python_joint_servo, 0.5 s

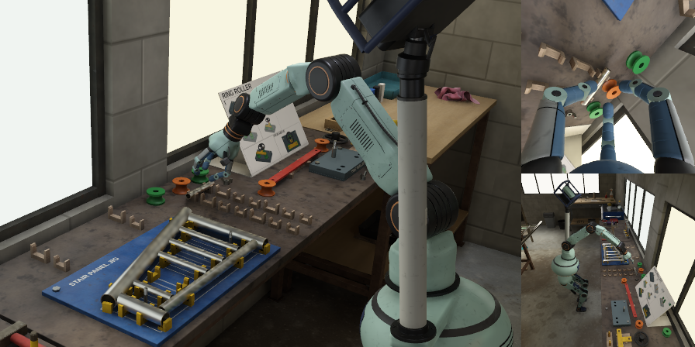R joints 20 37 78 33 32 -50, 662 -180 933, 50 7 -86, 85 10 51, 37, tips 0 -27 147, 23 13 147, -23 13 147. Torso joints 239. Base. Camera -382 1378 1707, 45 -81 -38, -86 -51 7
arm.servo_j([0.345, 0.651, 1.368, 0.573, 0.552, -0.881])
arm.gripper.move(0.037)
arm.move_thumb(0.000, -0.027, 0.147)
arm.move_index(0.023, 0.013, 0.147)
arm.move_middle(-0.023, 0.013, 0.147)
torso.move(0.239)
base.move(0.000, 0.000, 0.000)

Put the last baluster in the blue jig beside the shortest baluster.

arm.servo_j([0.375, 0.802, 1.196, 0.507, 0.532, -0.740])
arm.gripper.move(0.038)
arm.move_index(0.023, 0.014, 0.147)
arm.move_middle(-0.024, 0.014, 0.147)
